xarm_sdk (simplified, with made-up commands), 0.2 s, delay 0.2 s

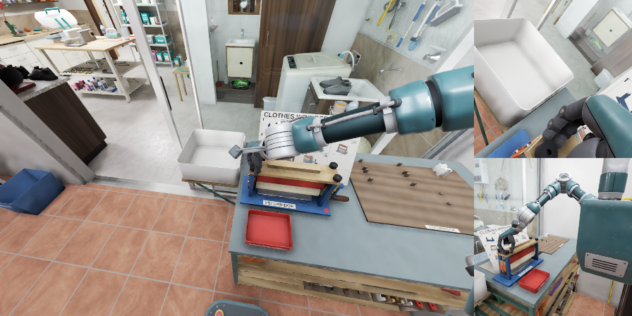R 513 4 201, -1 1 -100, 93 36 0, 29, tips 15 25 125, 24 69 126, 7 69 126, -10 40 66, -21 39 59. Base. Camera 134 8 634, 69 10 -72, 14 -99 0
arm.set_servo_cartesian([512.8, 3.6, 200.8, -179.9, -0.7, 111.2])
arm.set_gripper_position(259)
arm.move_thumb(15.1, 24.5, 124.8)
arm.move_index(24.1, 69.0, 125.6)
arm.move_middle(6.6, 68.5, 125.8)
arm.move_ring(-9.8, 40.2, 66.1)
arm.move_little(-21.4, 39.0, 59.4)
base.move(0.0, 0.0, 0.0)

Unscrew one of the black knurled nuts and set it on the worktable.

arm.set_servo_cartesian([513.2, 4.8, 200.4, -179.5, -0.4, 61.4])
arm.set_gripper_position(263)
arm.move_thumb(15.0, 23.8, 124.8)
arm.move_middle(6.6, 68.6, 125.3)
arm.move_little(-20.7, 39.1, 59.1)
base.move(0.0, 0.1, 0.0)
